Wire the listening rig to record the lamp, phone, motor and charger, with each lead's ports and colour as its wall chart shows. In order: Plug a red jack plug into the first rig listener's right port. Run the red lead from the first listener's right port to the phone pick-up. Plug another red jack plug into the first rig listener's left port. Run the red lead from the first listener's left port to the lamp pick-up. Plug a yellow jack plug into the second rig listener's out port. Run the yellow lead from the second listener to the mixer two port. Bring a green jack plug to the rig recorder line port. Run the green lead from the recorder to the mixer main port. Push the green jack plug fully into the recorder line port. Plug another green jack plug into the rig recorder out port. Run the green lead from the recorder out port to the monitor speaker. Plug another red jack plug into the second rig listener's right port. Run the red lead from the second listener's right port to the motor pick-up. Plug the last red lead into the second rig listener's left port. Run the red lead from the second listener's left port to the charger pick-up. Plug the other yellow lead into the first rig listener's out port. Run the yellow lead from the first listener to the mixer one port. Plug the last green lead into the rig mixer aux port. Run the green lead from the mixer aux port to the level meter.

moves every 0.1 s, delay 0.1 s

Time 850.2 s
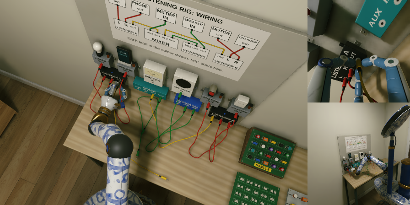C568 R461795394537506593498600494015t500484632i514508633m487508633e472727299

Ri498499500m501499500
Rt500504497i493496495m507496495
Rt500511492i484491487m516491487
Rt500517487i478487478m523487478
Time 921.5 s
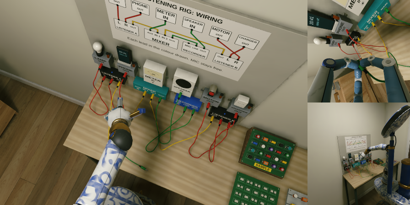C568 R471745343488569571487570430006t500491630i512505633m489505633e452687223

R527550521502512504500
R521550527502512505500
R512548533502512505500
R504545538502512504500t500501500
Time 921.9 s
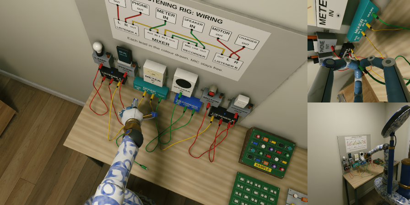C568 R482767353494567574471570434006t500491630i512505633m489505633e468687237

R499541538502512504500i489496492
R498535537502511504500
R498528531501509503500m510499494
R498523524501507502500i489497492
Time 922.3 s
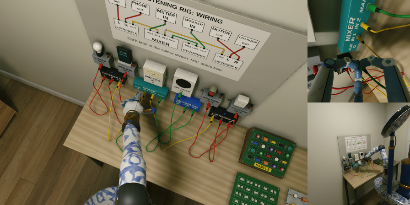C568 R482785370501565576456568442006t500491630i512505633m489505633e489696257

R499517518t500503498i489496493m510496493
R501514514500503500500
R501508507t500503499
hold
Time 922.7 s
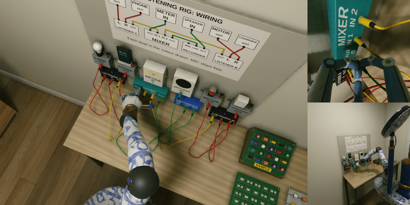C568 R481793379505565576451567445006t500492629i512505633m489505633e495703269

hold
Ri490496494
R500501500t500501500m510496494
Ri491496494m509497494
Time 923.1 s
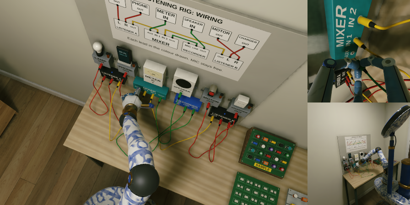C568 R481794379506565576451568445006t500492629i512505633m489505633e495704269

R501501501501500500500t500500501i492497495m508497495
R502502502m507498496
R503502503502500499500t500499501i493498496
R504502504503501499500i494498496m506499496
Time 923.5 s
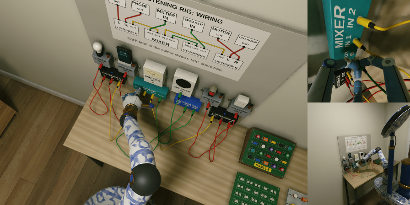C568 R482795380506564576451568446006t500492630i512505633m489504633e496705270

R504502503t500499501i494499497m506499497
Rt500499501i495499497m505499497
hold
Rt500499501
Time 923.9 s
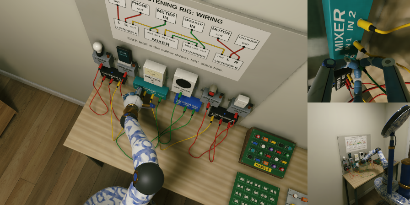C568 R483795381507563578451570448007t500491631i512505633m489504634e499706271

Ri495499498
hold
Rm505500498
R500499502
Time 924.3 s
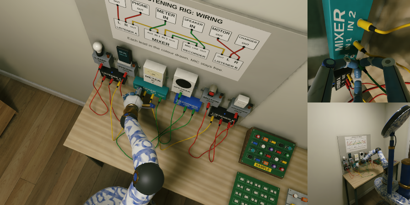C568 R483795381507563578451570448007t500490631i512505634m489504634e499706271

R501499503i496500498m504500498
R501499504t500499501
R501500504i497501498m502501498
R501500503t500499501m503501498
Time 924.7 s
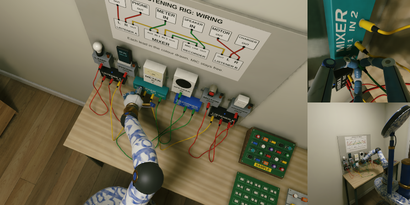C568 R483795382507563578451570448008t500490632i512506634m488505634e498707271

R502499503
Ri496499498
Rm504500498
Ri495498498m505500497
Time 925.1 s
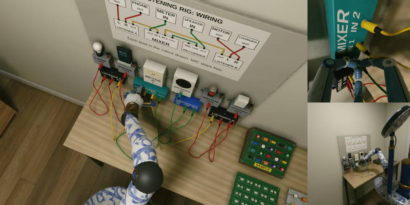C568 R483795383507563578450570448009t500489632i512507634m488506634e498707272

hold
Ri494497497
Rm506499497
Rm506499496
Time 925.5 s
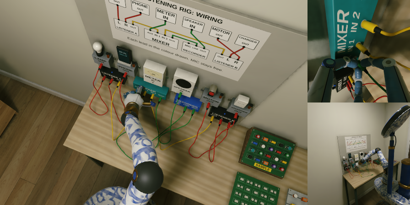C568 R483795383507563578450570448009t500489633i512507634m488506634e498707272

Ri494497496m507499496
Ri493497496
Rm507499496
Ri492497496m508498496
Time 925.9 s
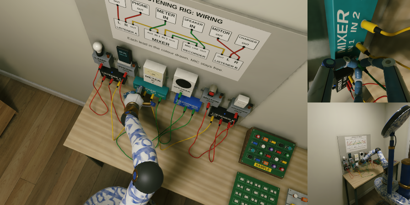C568 R483795383507563578450570448009t500489633i512506633m488506633e498707272

R500500499
R499500497m509498495
R499500497i491498495
R499500498
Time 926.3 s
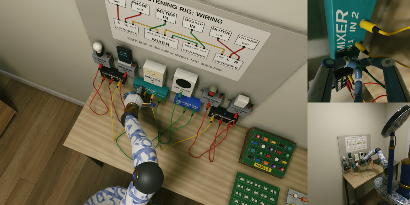C568 R483795382507563578451570448008t500489633i511505634m488506634e498707271

Rm510498494
Ri491499494
Ri490499494
hold
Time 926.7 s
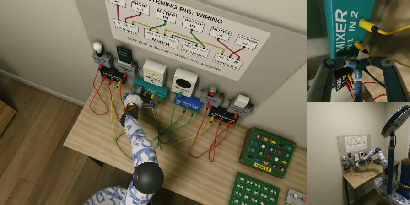C568 R483795382507563578451570448008t500489633i511505634m489506634e498707271

Rm511498493
R499500499i489499493
R499500497i490500494m510498494
R499500496t500503498i491498494m509496494
Rt500507495i488495491m512494491
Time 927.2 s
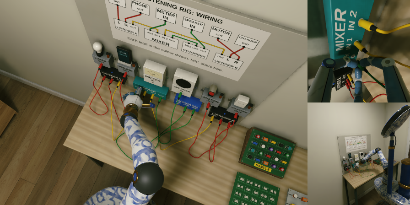C568 R483795381507563578451570448008t500489633i511505634m488506634e498706271

Rt500509494i485493489m515492489
hold
hold
hold
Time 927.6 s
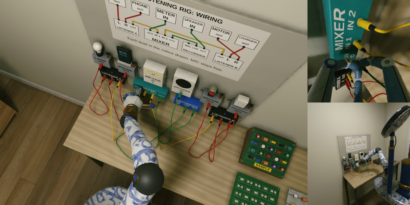C568 R482795381507563578451570448004t500494628i511504634m488505634e499706271

Rt500504499m515493488
hold
hold
hold
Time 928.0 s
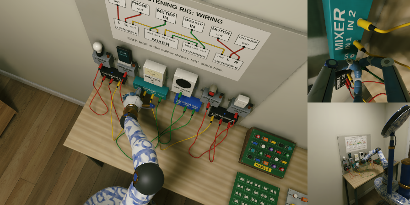C568 R482795381507563578451570448002t500497626i511503634m489505634e499706270

hold
hold
Ri484494488m516494488
hold
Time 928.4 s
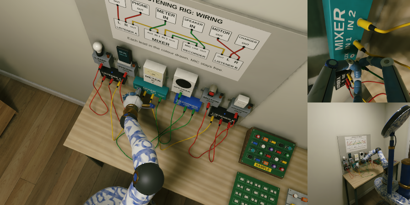C568 R482795381507563578451570448001t500497626i511503634m489504634e499706270

hold
hold
hold
hold
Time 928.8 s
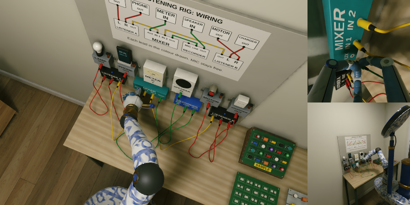C568 R482795381507563578451570448001t500498626i511502634m489504634e499706270

hold
hold
R501494493
R501488486
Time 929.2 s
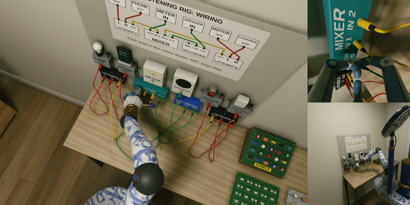C568 R482795380507563578451570448001t500498626i511502634m489504634e499706270

R501484478
R501483473499500499500
R501484465495500497500
R501486459491501495500
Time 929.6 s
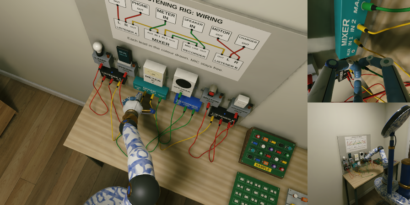C568 R483788370508563577451570447001t500498626i511502633m489503634e495699261

R501490459491501495500
R501492463492501495500
R501499464491501495500
R499510460489501494500
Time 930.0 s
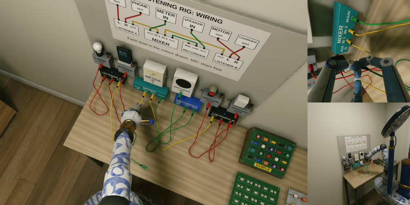C568 R484783353514571569456566440001t500498626i511502633m489503634e475689246

R498520460489501494500
R496530466489501494500
R496538473490502495500
R496542479491502495500
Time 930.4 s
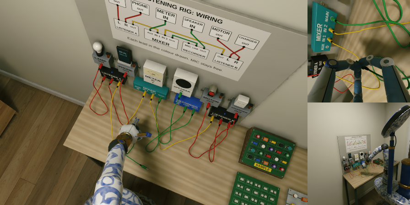C568 R483793336521579557460560431001t500498626i511502634m489503634e469687240

R496540484493501496500
R498535489
R498529492
R498522496
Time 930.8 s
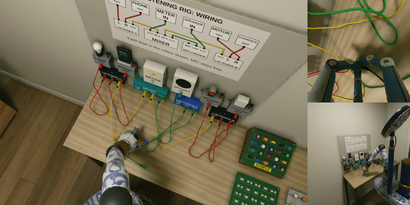C568 R482810330526582550462557427001t500498626i511502634m489503634e476691251

R499517499
R502515503
R504513507
R504509507
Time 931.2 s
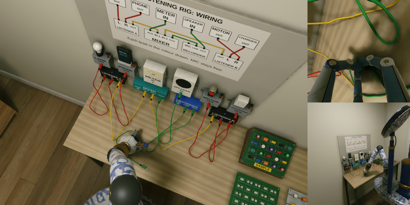C568 R482817330526583550462556427001t500498626i511502634m489503634e482695260

R503505505
hold
hold
R500501500
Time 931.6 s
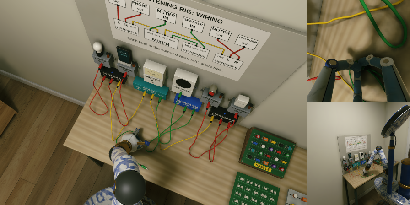C568 R483819332526583550462556427001t500498625i511501633m489503634e485697263

hold
hold
Rt500501502i485495489m515495489
Rt500496504i491498492m509498492
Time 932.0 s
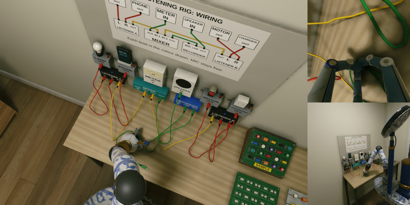C568 R483819332526583550462556427001t500498625i511501634m489502634e485697264

Rt500487507i501504497m499504497
Rt500482508i507508499m493507499
Rt500482507i508508499m493508499
Rt500491502i507508501m494507501
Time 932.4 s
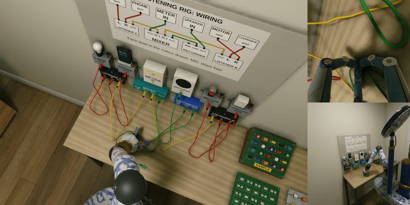C568 R483820332526583550462556427016t500484632i515506632m485506632e485697264

Rt500497500i502504501m498503501
hold
Rt500501500
hold
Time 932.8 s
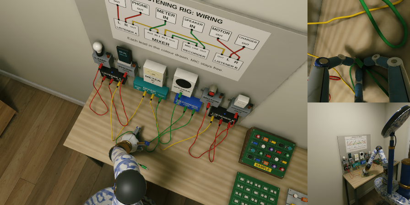C568 R483819332526583550462556427027t500478633i519511633m482511633e485697264

hold
R501500499500494500500
R502500499500489500500
R503500499500487500500
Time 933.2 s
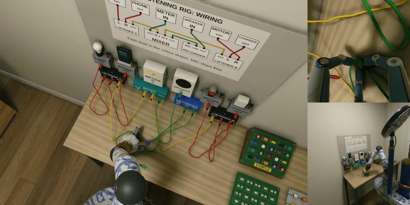C568 R483819332523583552466556425026t500479633i518511633m482511633e486697263

R503500500500487500500
R503500500500487500500
R503500500500488500500
R502500500500493500500
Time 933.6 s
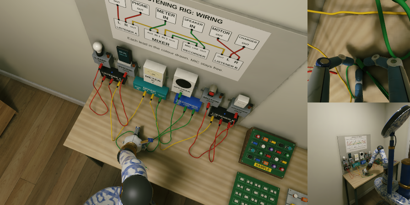C568 R484820332512583555482556419026t500479633i518511633m482511633e490697260

hold
R500500500500499500500
R500500500t500503500i498498500m503498500
Rt500505500i496497500m505497500
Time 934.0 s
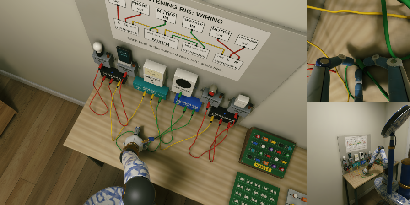C568 R484820332510583555486556418026t500479633i518511633m482510633e492697259

Ri496497500
Rt500504500i495497500m505497500
Rt500504500i495497500m505497500
Rt500504500
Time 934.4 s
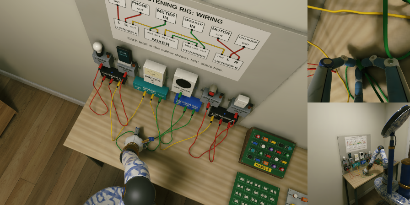C568 R484820332510583555486556418014t500485633i513508633m487507633e492697259

Rt500501499i498499498m503499498
Rt500504497i492496495m508496494
Rt500508495i487493491m513493490
Rt500510493i484492488m516492487
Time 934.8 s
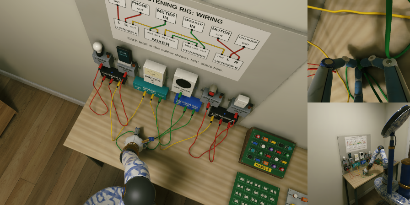C568 R484820332510583555486556418009t500488632i512506633m489505633e492697259

Rm516492488
hold
hold
R499495501t500508496
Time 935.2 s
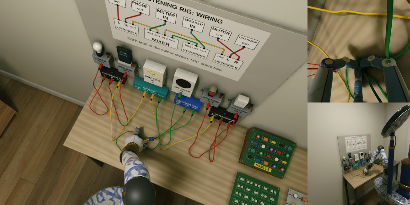C568 R484819332510583556486556419007t500489630i511505632m490504632e492697259

R499488502
R499481502
R500476504i485493489m515494489
R500469507503502502500i486493490m514494490
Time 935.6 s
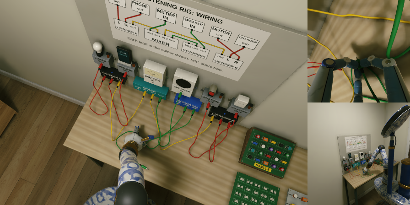C568 R484813333510583555486556419006t500490630i511505632m489504633e486694255

R499462511506503504500t500506497i487494491m513495491
R500456515509505506500t500505498i488494492m512495492
R500453520511506508500t500504498i489495493
R501456527512506508500t500503498m511496493
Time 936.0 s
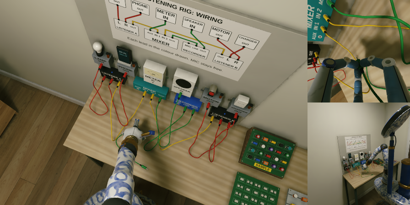C568 R483795339508577564476563426006t500491631i512505633m489504633e476689244

R500464536512506508500i491496494m509497494
R499481546513506508500t500502499i492497495m508497495
R499498552514506508500t500501500i492497496m508498496
R499511551512506508500i493498496m507498496
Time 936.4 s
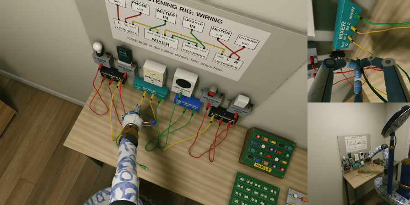C568 R483783356506565576462572442006t500491631i512505633m489504633e481689243

R498518544510505506500
R497520535t500500499i494498496m506499496
R497519527t500499500i494499497m506499497
R497516519501500500500
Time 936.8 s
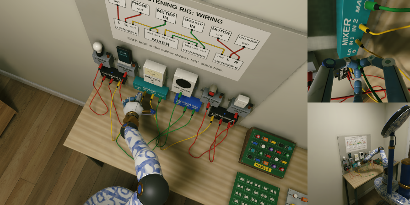C568 R483790374506557582455575451007t500490631i512505633m489504633e502703261

R498513513t500501500i493498496m507498496
R499508507t500503499i491497495m508498495
Rm509497495
Rm508498495
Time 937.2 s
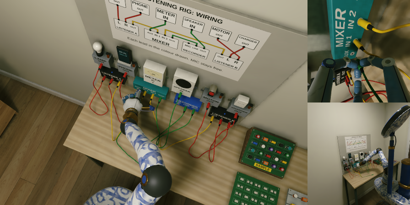C568 R482795379506557582455575452007t500490631i512505633m489504633e505709269

Rt500501499i493498496m507498496
R500500500501500500500t500501500i494499497m506499497
R501501501504502499500t500500501i495499497
R501501502507503498500m505500498
